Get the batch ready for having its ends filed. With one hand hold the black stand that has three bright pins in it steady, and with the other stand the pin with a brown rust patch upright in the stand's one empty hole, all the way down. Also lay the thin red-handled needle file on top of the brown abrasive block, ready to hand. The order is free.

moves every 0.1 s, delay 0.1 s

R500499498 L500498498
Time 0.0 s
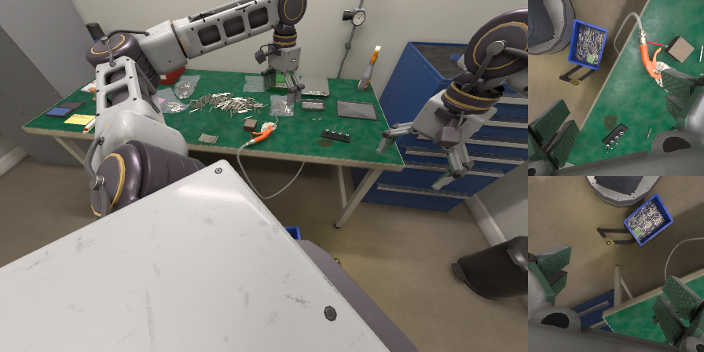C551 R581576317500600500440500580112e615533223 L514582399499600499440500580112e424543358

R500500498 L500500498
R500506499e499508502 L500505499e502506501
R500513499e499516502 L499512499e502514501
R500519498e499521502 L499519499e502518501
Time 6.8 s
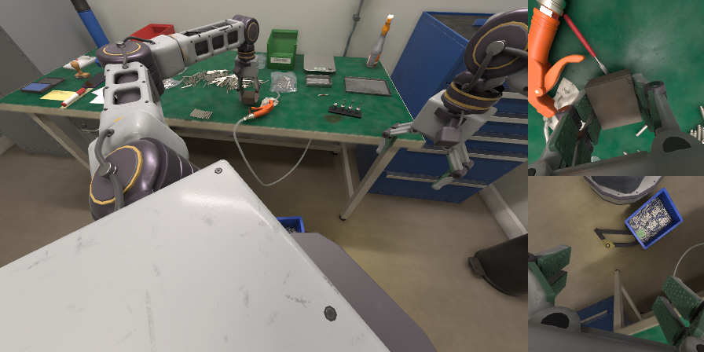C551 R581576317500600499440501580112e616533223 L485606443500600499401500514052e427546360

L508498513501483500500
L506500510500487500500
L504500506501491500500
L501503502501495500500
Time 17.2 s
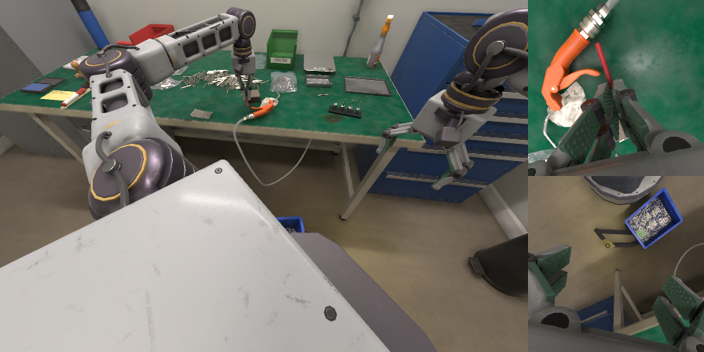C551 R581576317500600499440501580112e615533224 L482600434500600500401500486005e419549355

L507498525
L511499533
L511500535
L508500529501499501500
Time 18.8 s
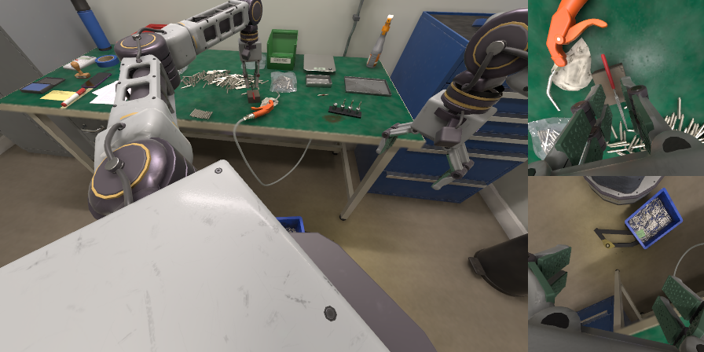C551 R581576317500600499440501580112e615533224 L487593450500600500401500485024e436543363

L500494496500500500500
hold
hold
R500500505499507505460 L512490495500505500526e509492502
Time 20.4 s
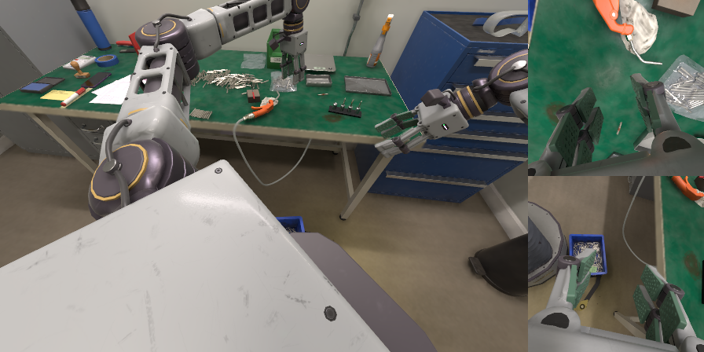C551 R582583347443578527535493594063e611552232 L530583438512599506443501582050e448538366

R502504526510524515500 L534496490502528496500
R502504525511524514500 L533497490502528497500
R502503525513524513500 L534496489501529496500
R503503525514524513500 L536497489501529496500
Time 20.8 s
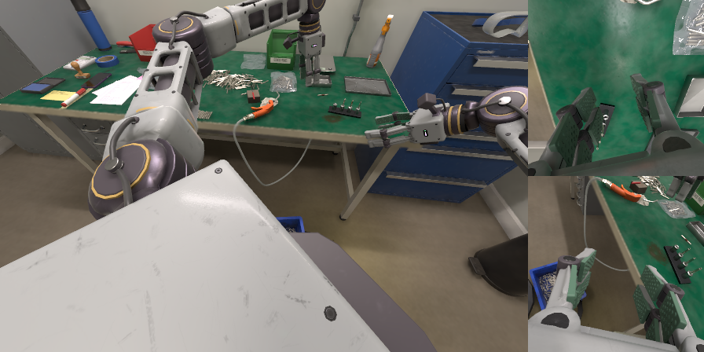C551 R583586360443559558567493574063e613563227 L545583434519598502484501599050e456537368

R503503524514524512500 L537499489501528496500
R502503524513524512500 L539504488501525497500e539499499
R502502523513523511500 L538509488501521497500
R502501518511518509500 L532511490501514498500
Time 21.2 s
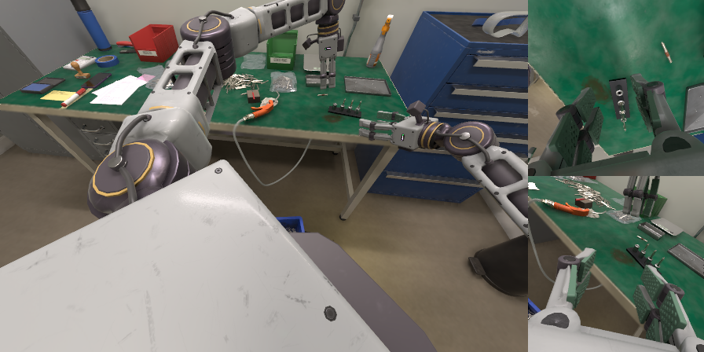C551 R585589372460536584590496544063e614572222 L562584429523597493524501597050e470537368

R500499511508513506500e499495504 L523511492500507499500
R499499504505507503500e500494503 L512505495500503499500
L503500497
R498497498 L499498498
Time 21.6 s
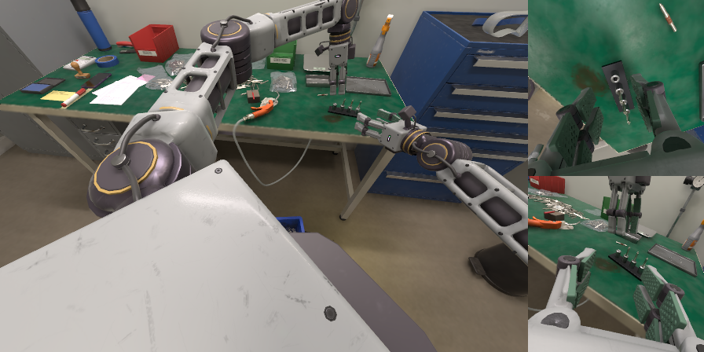C551 R586590377472525593596500529063e614571222 L571589427524597491535501594050e480539367

hold
hold
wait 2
R498496496
hold
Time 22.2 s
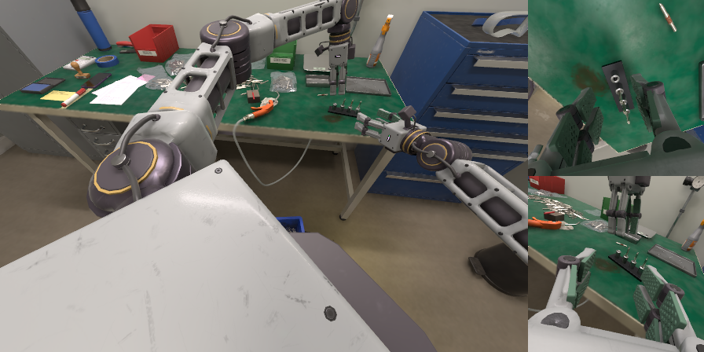C551 R586589377472525593596500529063e614571222 L571589427524597491535501594050e479539367

hold
L499498498
hold
L500500499500500500484
L503510498
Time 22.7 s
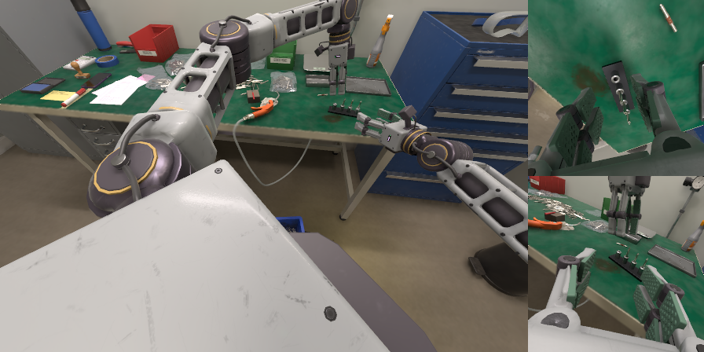C551 R585589376472525593596500529063e614571222 L570589427524597491534500594050e479539367

L506521497501500499500
L507526497
L506525496
L506524495
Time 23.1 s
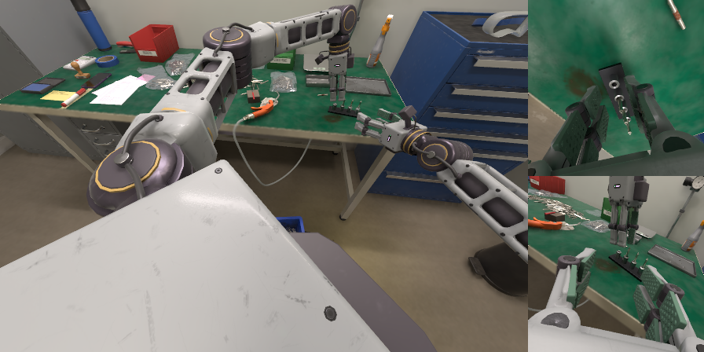C551 R585589376472525593596500529063e614571222 L573597427524597491534500594034e480542367

L506520496
L503511498
hold
hold
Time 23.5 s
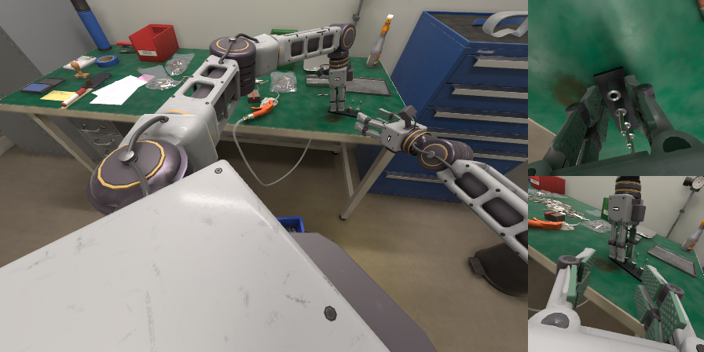C551 R585589376472525593596500529063e614571222 L575607426524597491535500594034e482546367

L499497498500500500474
hold
hold
hold
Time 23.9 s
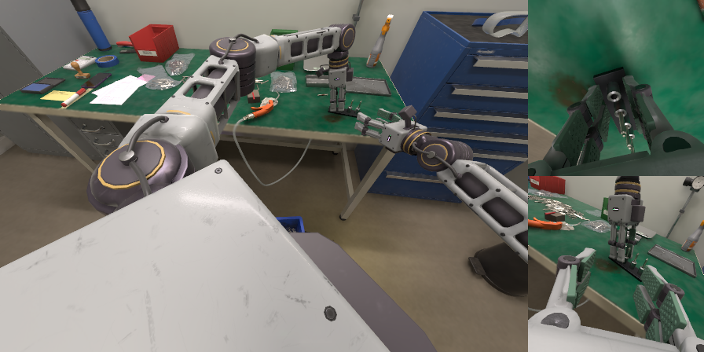C551 R585589376472525593596500529063e614571222 L575606426524597491535500594024e482546367

hold
hold
hold
hold
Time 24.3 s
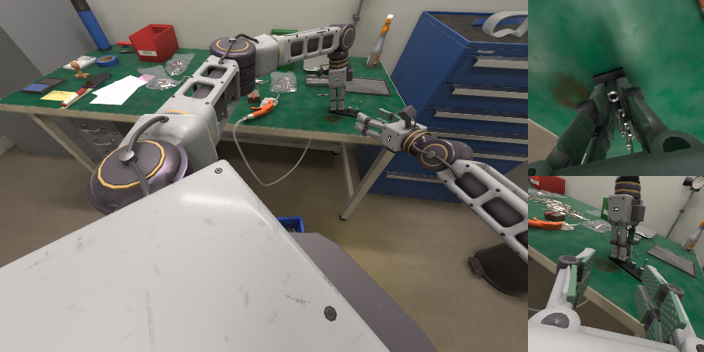C551 R585589376472525593596500529063e614571222 L575606426524597491534500594015e482546367

L500493495500507500500
L500489491500513500500e508495497
L500489489501518499500
L499493488501522499500
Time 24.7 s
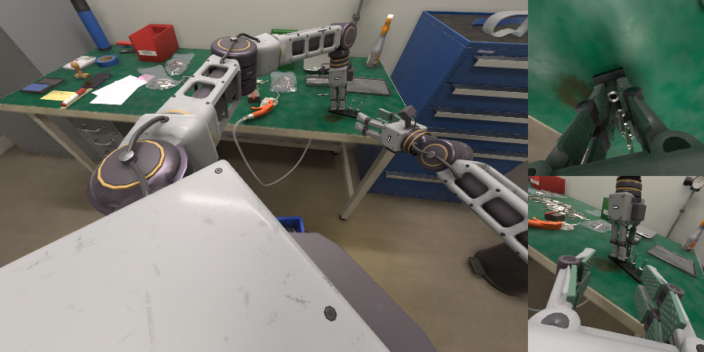C551 R585589376472525593596500529063e614570222 L575605424523597488543500590015e483545367

L499495488500524500500
L499496488499524500500
L499496487500524499500
L499497487500524499500
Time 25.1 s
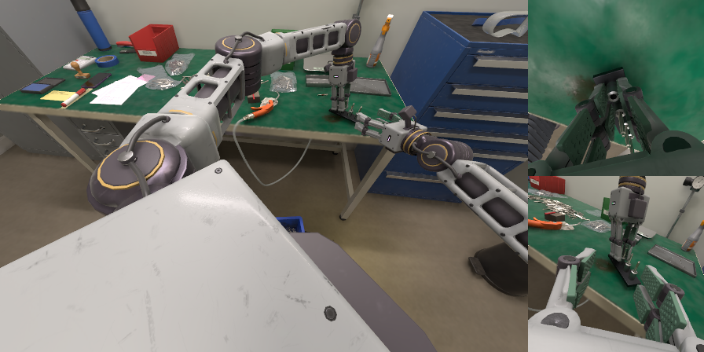C551 R585589376472525593596500529063e614571222 L575604420518597481572500569015e486546366

L499496488500523500500
L499497489500522500500
L499498490500518500500e514500496
L499499491500512500500e510499497
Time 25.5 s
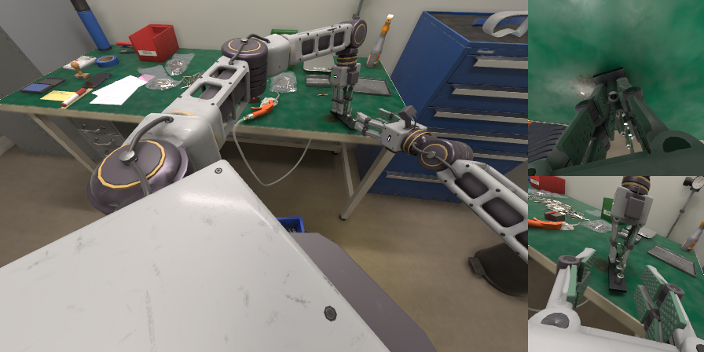C551 R585589376472525593596500529063e614570222 L575604415510597476592500539015e489546365

L499498494500506500500
L499497497
L499496498499500499500
hold
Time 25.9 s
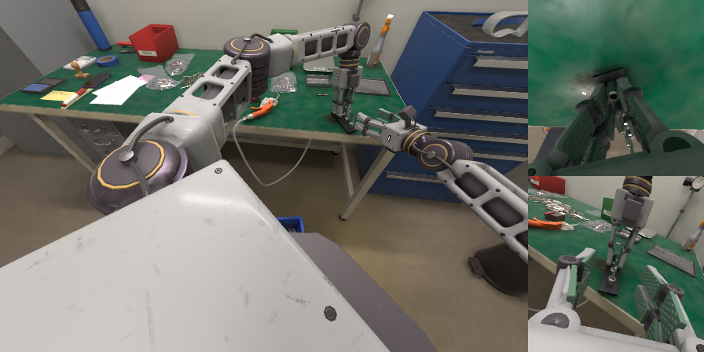C551 R585589376472525593596500529063e614570222 L574605413507597476596500528015e490546365

L499497499
L499499498499499500500
L499501498
L499501498
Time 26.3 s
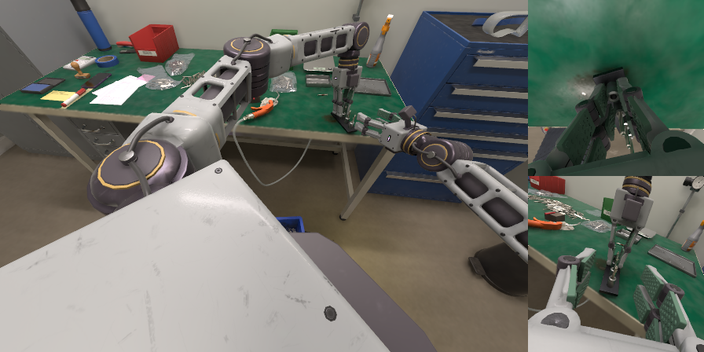C551 R585589376472525593596500529063e614571222 L574605413508596475596500528015e490546365

L499501498
L499501498
L499496498
hold
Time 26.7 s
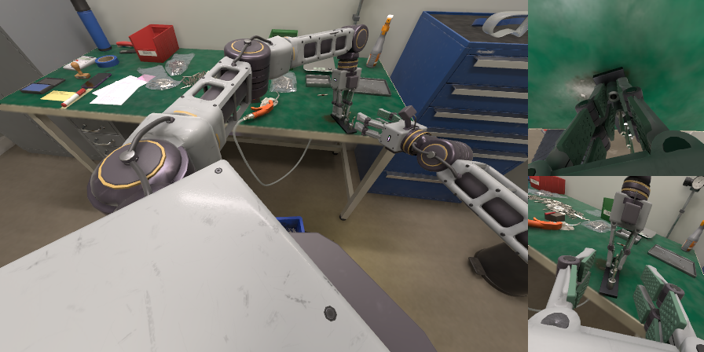C551 R585589376472525593596500529063e614571222 L575606413508596475596500529015e490547365

hold
hold
hold
hold
L499498498500500500520
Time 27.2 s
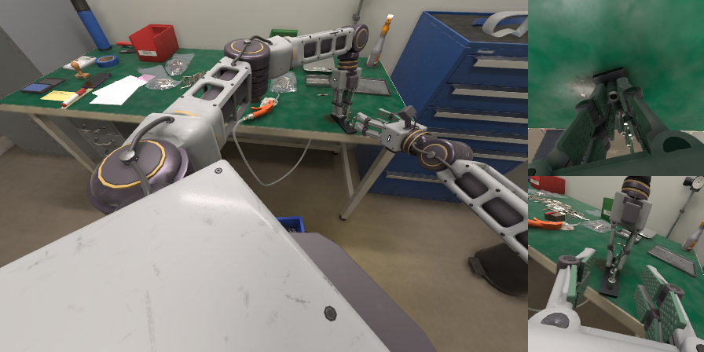C551 R585589376472525593596500529063e614571222 L574606413508596475596500528015e490547365

hold
hold
hold
L499497499
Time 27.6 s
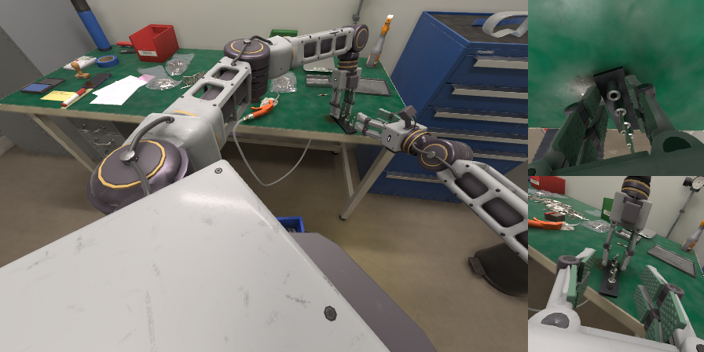C551 R585589376472525593596500529063e614571222 L574606413508596475596500528036e490547365

L499490501
L498481503
L497472504
L497466506
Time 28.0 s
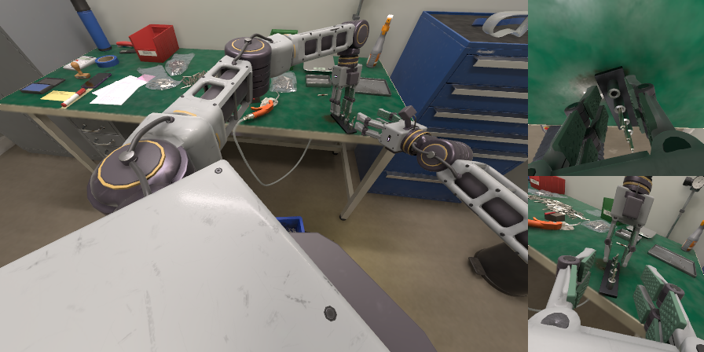C551 R585589376472525593596500529063e614571222 L574603414508596475596500529036e491545365

L497468505
L497474504
L498485501
hold
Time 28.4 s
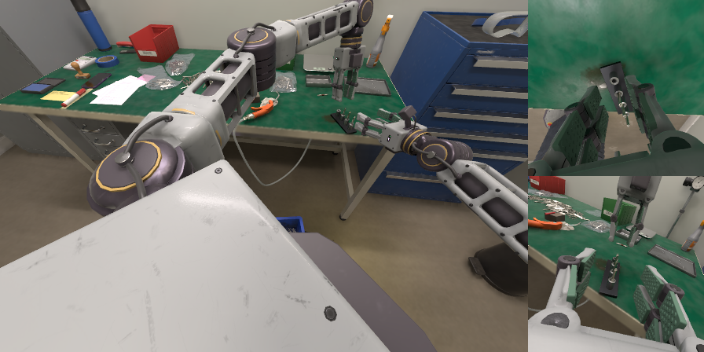C551 R585589376472525593596500529063e614571222 L573590418508596475596500529036e494541364

hold
hold
L499498498
L498498499500498500500
L496498506499492500500
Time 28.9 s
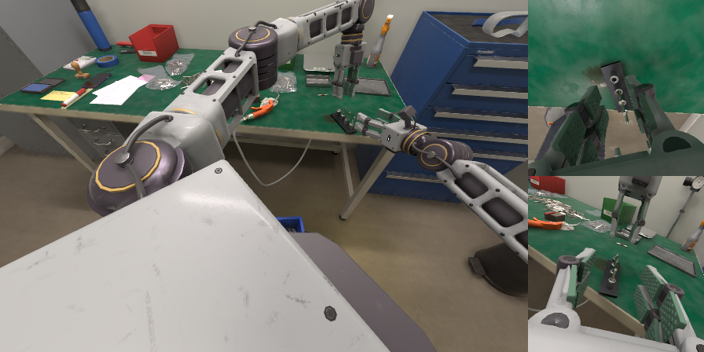C551 R585589376472525593596500529063e614571222 L573589418508596475596500529036e495541363

L493498513499484499500
L491497513498477498500
L488496511497473497500e481500507
L488496509497471497500
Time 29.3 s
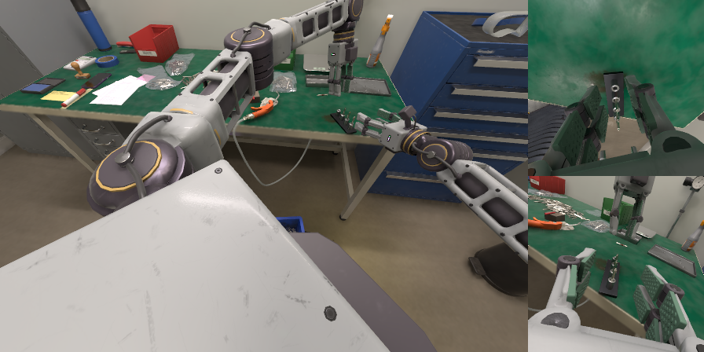C551 R585589376472525593596500529063e614571222 L570589423516595475584500554036e492541364

L489496509497471496500
L491497511497471496500
L492497514498471496500
L494496517498471496500
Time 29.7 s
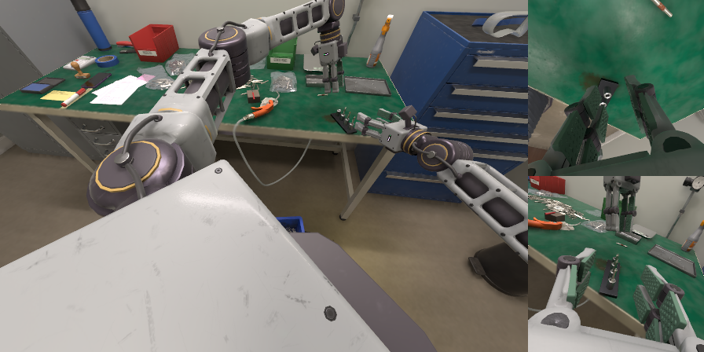C551 R585589376472525593596500529063e615571222 L566588429531593482552499585036e478542367

L495496520498471496500e488501500
L497496522499471495500e493498502
L498496524500471495500
L499499526500471495500
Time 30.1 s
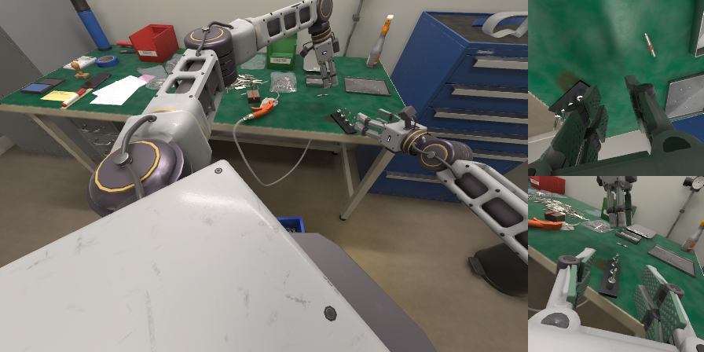C551 R585589376472525593596500529063e615571222 L565587439542591496510499599036e470542368

L500503527500473496500
L500512526500478496500
L501521524500484497500
L501523520501489499500
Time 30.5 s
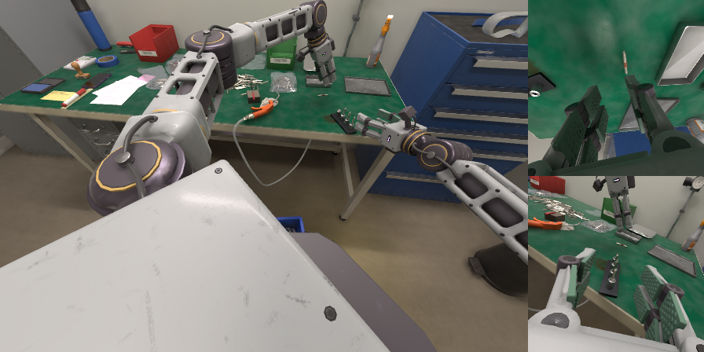C551 R585589376472525593596500529063e615571222 L565592451546588512473501596036e470543369

L501520513501494500500
L500511505
L500502500
L500498498501500500500
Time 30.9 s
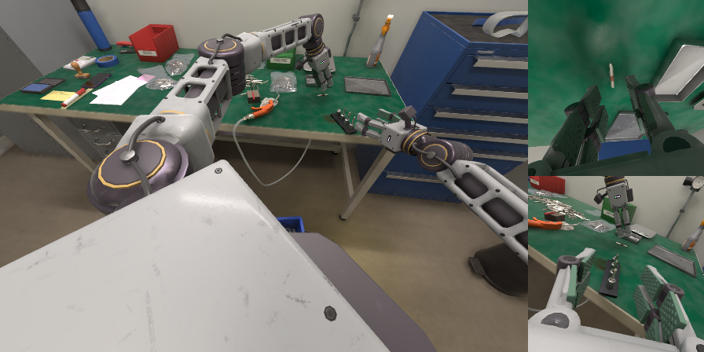C551 R585589376472525593596500529063e614571222 L565599457545588516466501594036e476547368

hold
L499499498501500499485
L499500499502500496500
L500501500503500494500
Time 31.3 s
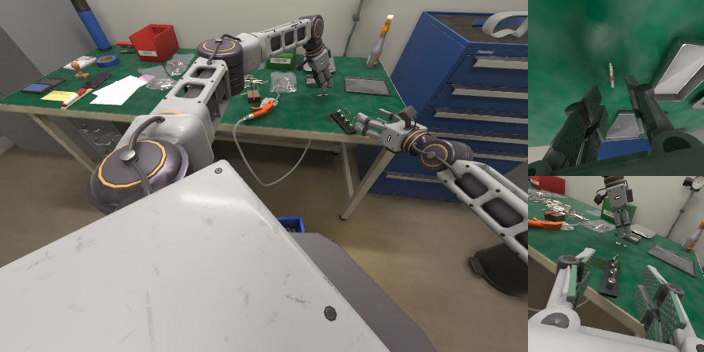C551 R585589376472525593596500529063e614571222 L565600457546587517465500594030e475547368

L500501500503500493500
L500501499503500493500e489504501
L499502498502499495500
L499502498
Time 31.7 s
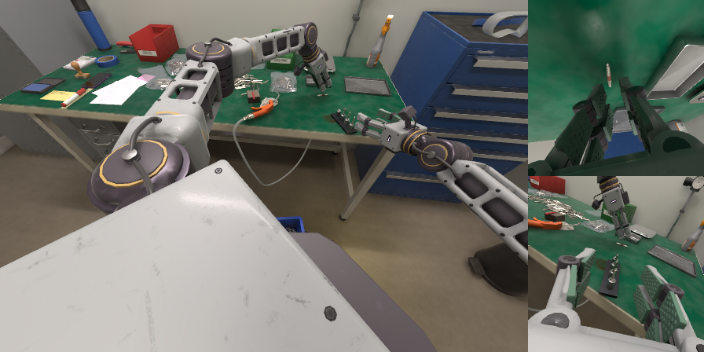C551 R585589376472525593596500529063e615571222 L565601457554581521465499594021e468549369

L500503498
L500504498
L500503498
L499503498
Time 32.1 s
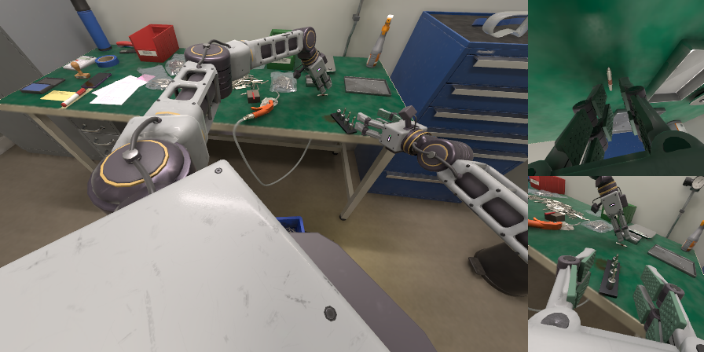C551 R585589376472525593596500529063e615571222 L565603457555581521465499593021e467550369

L499503498
L499503499
L500503499
L500503498
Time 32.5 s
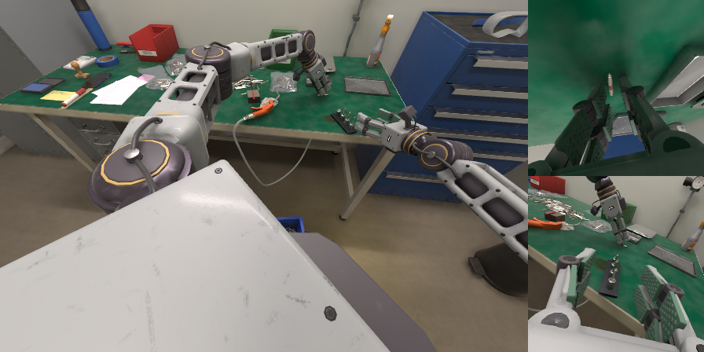C551 R585589376472525593596500529063e615571222 L565606457555581521465500594021e467551369

R499498498 L500503498
L499503498
L499503498
L499498498
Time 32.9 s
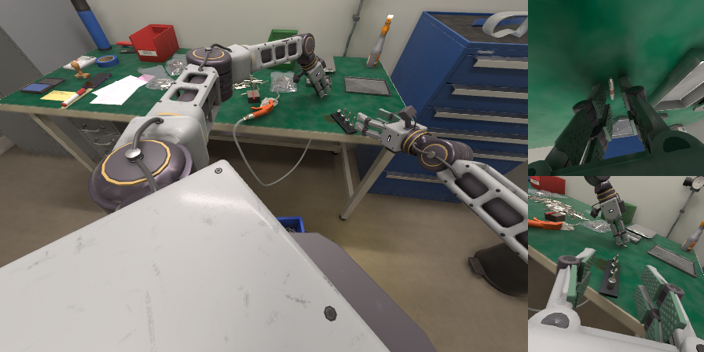C551 R585589376472525593596500529063e615571222 L565607457555580521465500593020e467552369

hold
L500498499
hold
hold
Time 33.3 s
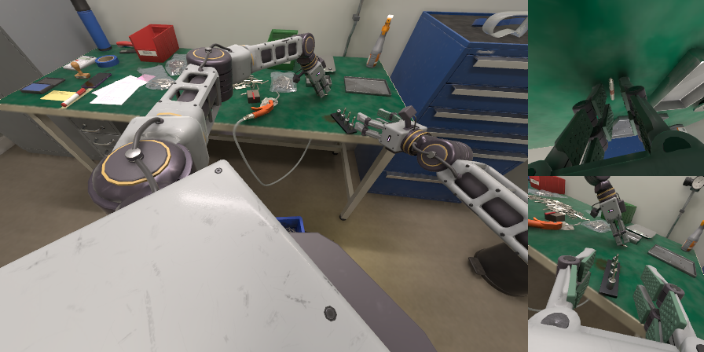C551 R585589376472525593596500529063e615571222 L565607457555581521465500594021e467552369

hold
L500499498500500500491
L500499498500500500479
L499499499
hold
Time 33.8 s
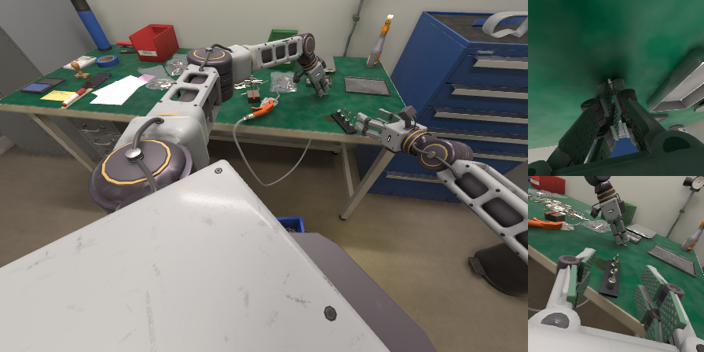C551 R585589376472525593596500529063e615571222 L565608457555581521465500594005e468552369

hold
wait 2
L496495493
L492492486500501500500
L488492477
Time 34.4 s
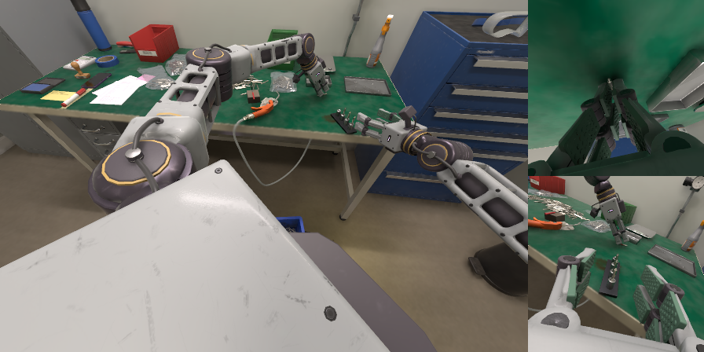C551 R585589376472525593596500529063e614571222 L564607457555581521464500593005e466551369

L485495470
L486498472
L489499478
L492502484
